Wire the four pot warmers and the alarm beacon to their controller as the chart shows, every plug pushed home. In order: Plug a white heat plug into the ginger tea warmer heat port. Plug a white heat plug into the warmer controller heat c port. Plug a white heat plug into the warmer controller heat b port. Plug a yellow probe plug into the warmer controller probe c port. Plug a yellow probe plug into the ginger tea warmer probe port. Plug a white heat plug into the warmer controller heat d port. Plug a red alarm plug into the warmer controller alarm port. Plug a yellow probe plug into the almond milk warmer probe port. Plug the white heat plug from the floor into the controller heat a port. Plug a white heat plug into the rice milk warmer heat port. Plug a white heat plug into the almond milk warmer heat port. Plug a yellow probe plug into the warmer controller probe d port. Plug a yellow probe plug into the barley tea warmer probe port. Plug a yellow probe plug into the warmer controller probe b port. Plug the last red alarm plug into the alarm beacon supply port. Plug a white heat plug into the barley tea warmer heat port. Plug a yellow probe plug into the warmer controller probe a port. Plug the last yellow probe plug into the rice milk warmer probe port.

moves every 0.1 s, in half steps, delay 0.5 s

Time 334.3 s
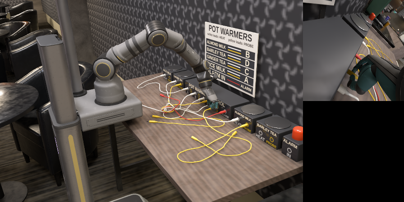C524 R561669598499598517531517407000t512530590i515546592m506538553e500569581

R505498504
R499498502
R492500499
R489500495
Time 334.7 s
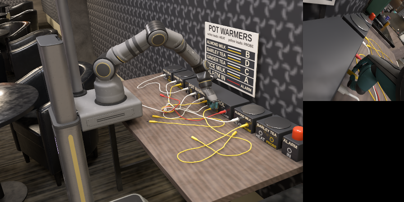C524 R561669598499598517531517407000t512530590i515546592m506538553e500569581

R485498493
R483496490e492490488
R478496490
R476496489
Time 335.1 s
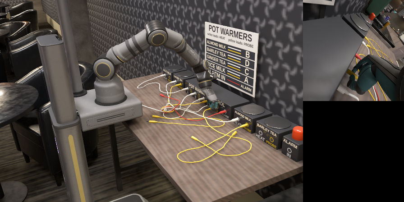C524 R561669598500598518532517407000t514530590i515546592m506538553e500568581

R484496493
hold
R498500499
hold
